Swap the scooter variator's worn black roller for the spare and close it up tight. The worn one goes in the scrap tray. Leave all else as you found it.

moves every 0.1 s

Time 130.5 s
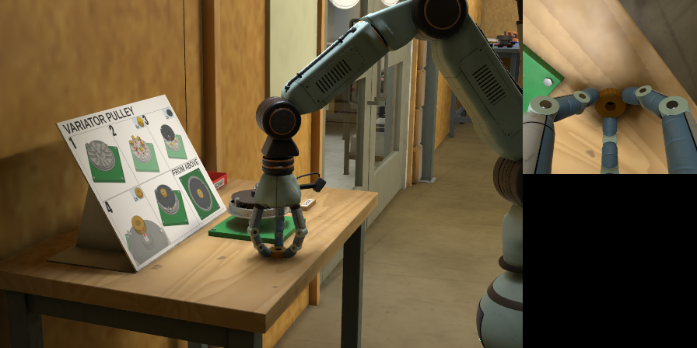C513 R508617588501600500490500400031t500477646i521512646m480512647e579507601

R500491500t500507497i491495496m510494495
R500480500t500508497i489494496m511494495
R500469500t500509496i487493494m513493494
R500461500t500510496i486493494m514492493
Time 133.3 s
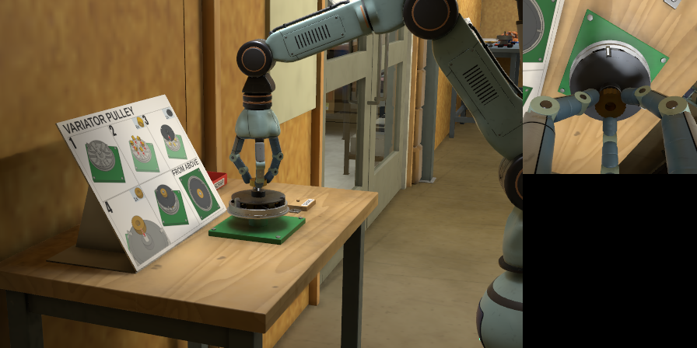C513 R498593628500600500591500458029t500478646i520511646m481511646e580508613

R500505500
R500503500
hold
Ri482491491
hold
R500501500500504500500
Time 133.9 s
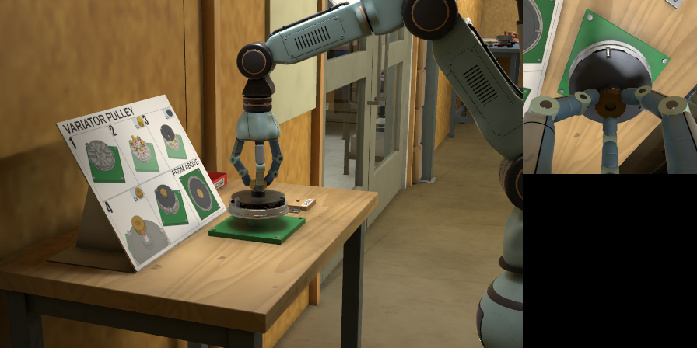C513 R498594628500600500591500458029t500478646i520511646m481511646e580508613

R500501500500523500500
R500501500500544500500
R500501500500554501500
R500501500500555501500
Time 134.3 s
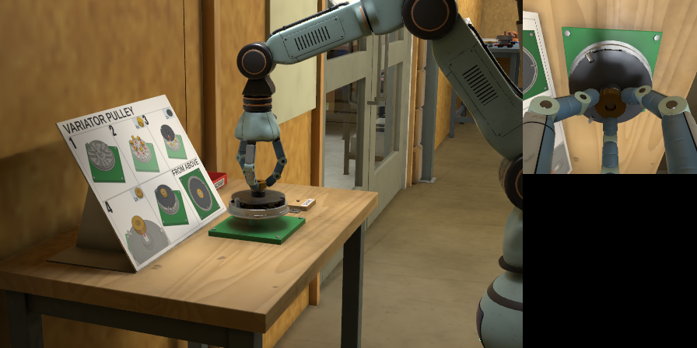C513 R498594628500600500557500418029t500478646i520511646m481512646e580508613

R500501500500557500500
R500501500500556500500
R500501500500555500500
R501501500500555500500
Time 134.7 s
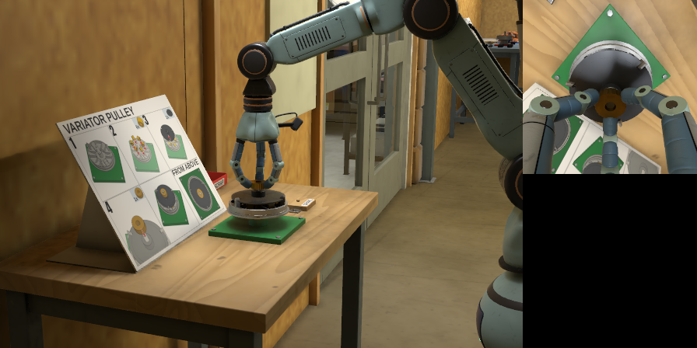C513 R498594628500600500477500403029t500478646i520511646m481511646e580508613

R500501500500556500500
R500501500500556500500
R500501500500556501500
R500501500500556501500
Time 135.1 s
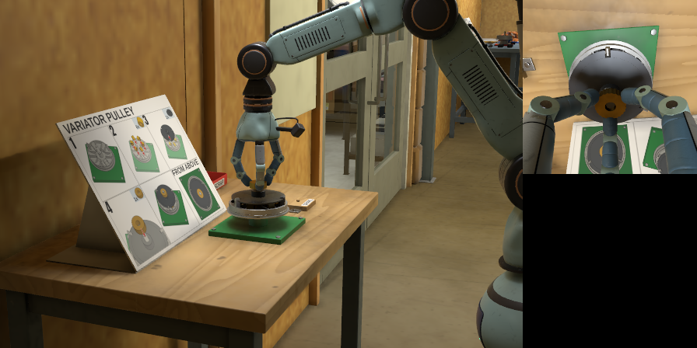C513 R498594629500600500412500452029t500478646i520511646m481512646e580508613

R500501500500555500500
R500501500500556500500i482492491m518489490
R500501500500556501500
R500501500500556501500
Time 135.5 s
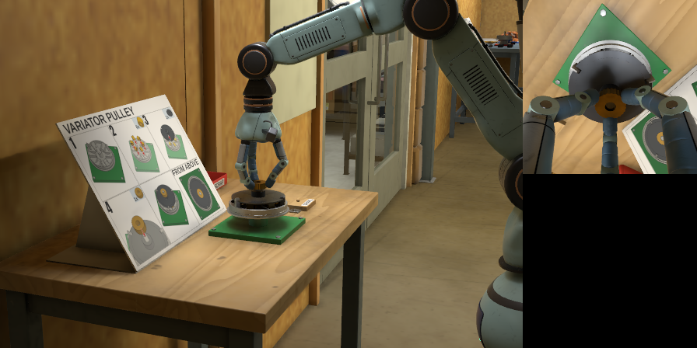C513 R498594628500600500406500533029t500478646i520511646m481511646e580508613

R500501500500556500500
R500501500500556500500
R500501500500555501500
R500501500500556501500
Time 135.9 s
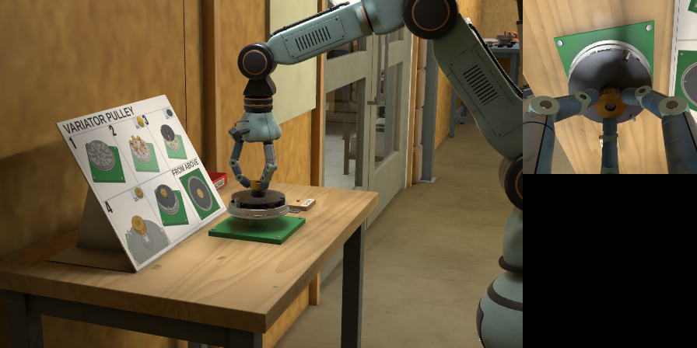C513 R498594628500600500460500592029t500478646i520511646m481511646e580508613

R500501500500556500500
R500501500500555500500
R500501500500556500500
R500501500500556500500
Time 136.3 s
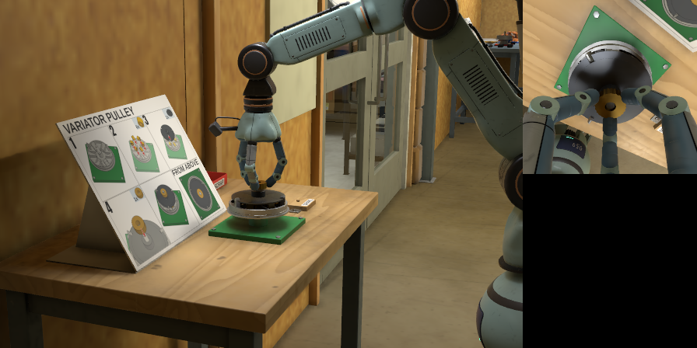C513 R498594628500600500542500591029t500478646i520511646m481511646e580508613

R500501500500556500500
R500501500501555500500
R500501500501547500500
R500501500500538500500t500510496i486494494m514492493
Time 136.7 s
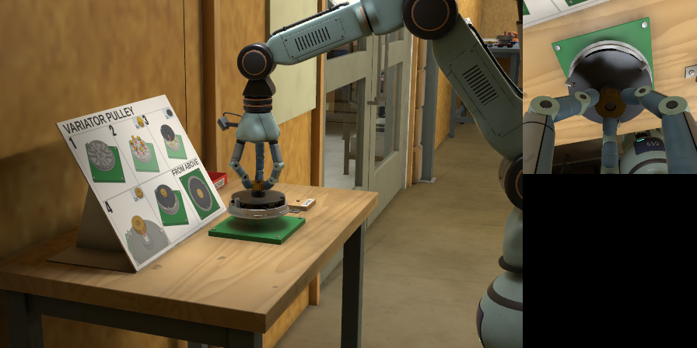C513 R498594628500600500594500535029t500478646i520511646m481511646e580508613

R500501500500527500500t500503499i495498498m505497498
R500501500500514500500t500499500i501500500m499500500
R500501500500486500500t500497500i503501500m497501500
R500501500500459500500t500495500i504503500m496502500
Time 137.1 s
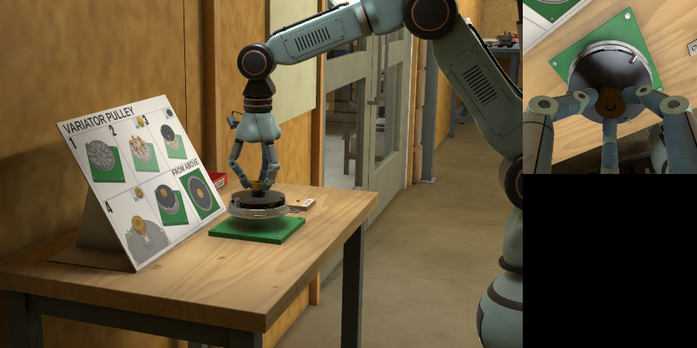C513 R498594628500600500598500521033t500476646i522512646m479512646e580508613

R500501500500446500500t500494500i505503500m495504500
R500500500500443500500
R500500500500445500500i501501501
R500500500500445500500
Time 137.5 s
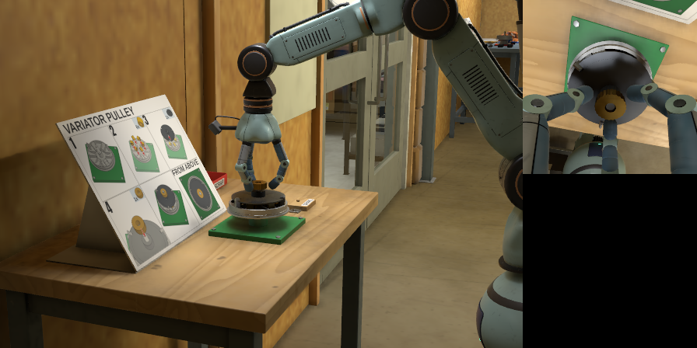C513 R498594628500600500552500586045t500470646i527515646m474515646e580508613

R500500500500445500500
R500501500500445499500
R500501500500444499500
R500500500500445500500
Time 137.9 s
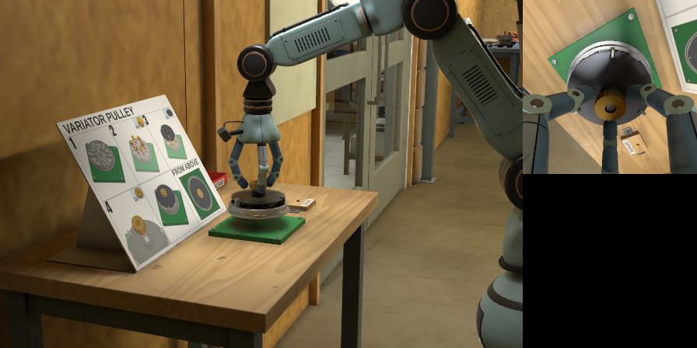C513 R498595628500600500471500596045t500470646i526515647m474516646e580508613

R500500501500445500500
R500500501500444500500
R500501500500444499500
R500500500500445499500
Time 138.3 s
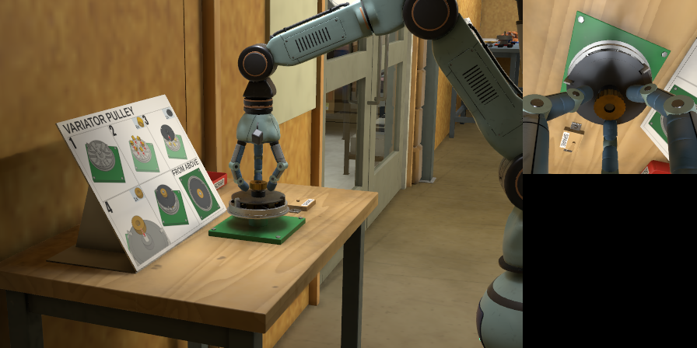C513 R498595628500600500410500543045t500470646i526515647m474516646e580508613

R500500500500445499500
R500500500500445500500
R500501500500445500500
R500501500500444500500
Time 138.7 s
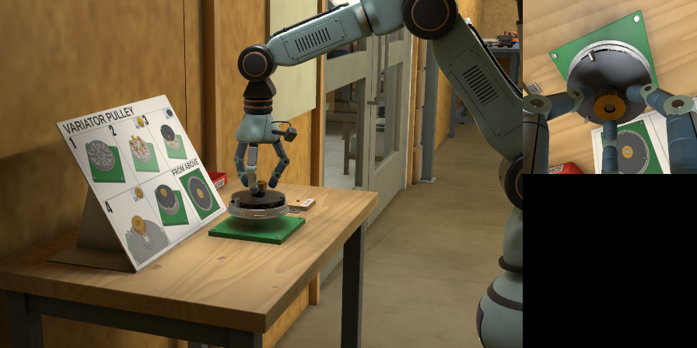C513 R498595628500600500407500463045t500470646i526515647m474516646e580508613

R500501500500444499500
R500500500500444499500
R500500500500445500500
R500500500500444500500
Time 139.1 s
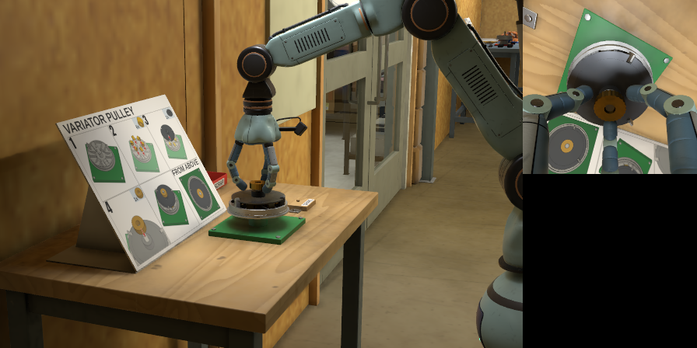C513 R498595628500600500466500406045t500470646i526515647m474516646e580508613

R500500500500445500500
R500500500500445500500
R500500500500444500500
R500500500500446500500
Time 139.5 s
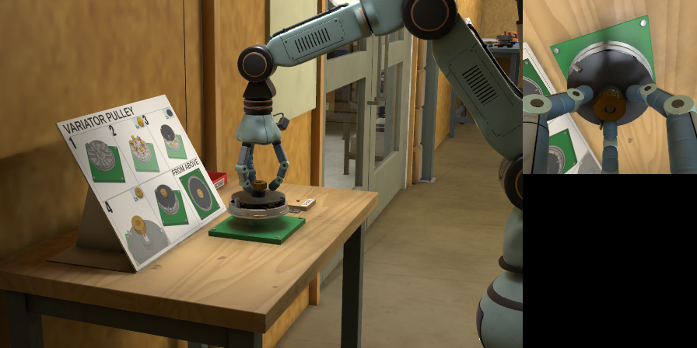C513 R498595628500600500537500407045t500470646i526515647m474516646e580508613

R500501500500453500500
R500501500500462500500t500504501i495497500m503498501
R500500500500473500500
R500500500500483500500t500504500i495497500m504497500
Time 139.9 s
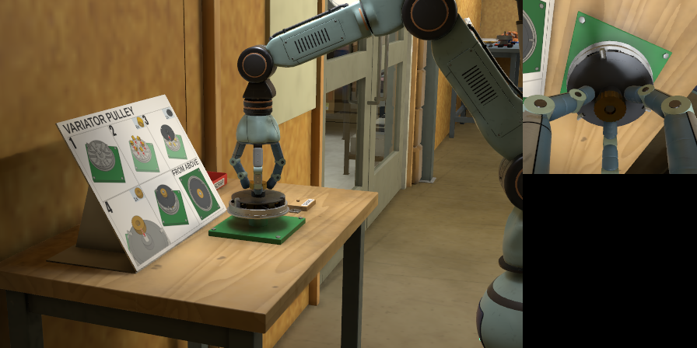C513 R498595628500600500588500452039t500473647i523513647m475515647e580508613

R500500500501492500500t500506500i495497500m505497500
Rt500506500i495497500m505497500
R500500500500500500500t500505500i500500499m505497500
Rt500504498i494496497m505497498
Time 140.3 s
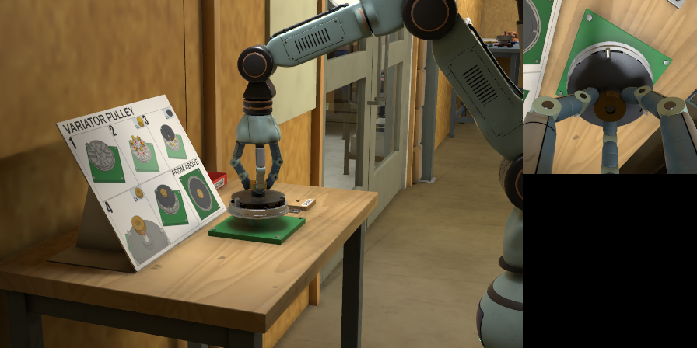C513 R498595628500600500591500459032t500477648i521512647m479512648e580508613

Rt500509495i486492493m512493493
R501500500500504500500t500511494i484491492m514492492
R500500500500523500500t500511495i485491493
R500499500500544500500
